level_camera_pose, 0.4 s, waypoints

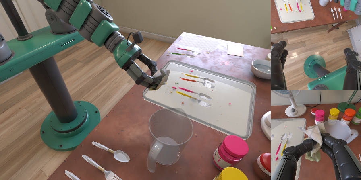R 54 303 362, 72 55 -42, -50 0 -87, 0, tips 0 -4 143, 12 4 147, -12 4 147. L -127 81 850, 13 82 -56, -76 -28 -59, 126, tips 0 75 145, 12 -74 147, -12 -74 147. Camera 1275, -2 68 73, 100 2 0
R514576340572555458450500413000t500500500i500500500m500500500 L468520463513582444424472441126t500500500i500500500m500500500

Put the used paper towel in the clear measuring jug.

R521568320565554446437500423000t500527482i500475485m500475485
